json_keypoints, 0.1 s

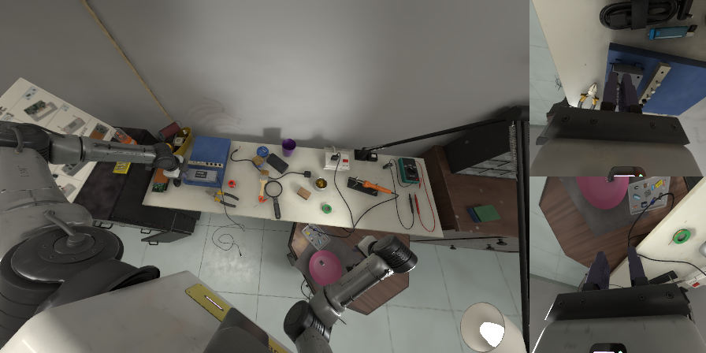R 384 -277 169, 0 0 -100, 35 94 0, 30. L 277 529 105, 0 0 -100, 90 44 0, 8. Base. Head 32 68. Camera 208 30 867, 32 20 -93, 53 -85 0
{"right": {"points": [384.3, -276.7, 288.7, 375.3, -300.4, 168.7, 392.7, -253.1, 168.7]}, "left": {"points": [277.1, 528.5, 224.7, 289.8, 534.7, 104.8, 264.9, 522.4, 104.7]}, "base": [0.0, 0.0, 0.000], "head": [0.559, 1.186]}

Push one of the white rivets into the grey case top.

{"right": {"points": [384.2, -276.5, 288.6, 375.2, -300.2, 168.7, 392.6, -252.9, 168.6]}, "left": {"points": [277.4, 528.1, 223.7, 286.8, 532.7, 103.8, 268.7, 523.8, 103.7]}, "head": [0.556, 1.185]}
